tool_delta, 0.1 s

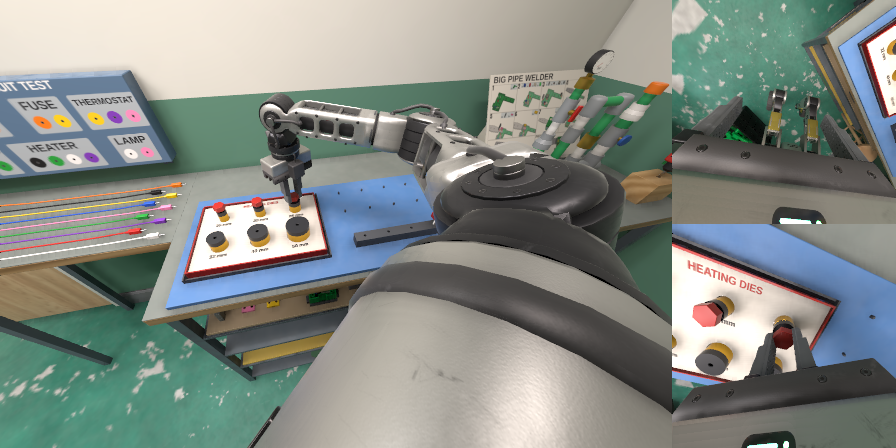R -115 377 473, 0 100 0, 71 0 71, 24. L -338 157 2, 0 100 0, 60 0 80, 110. Base. Head -53 46. Camera 1215, 0 72 70, 100 0 0

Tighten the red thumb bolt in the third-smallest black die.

R500500500500500514476 L500500500 B500500500 E500500
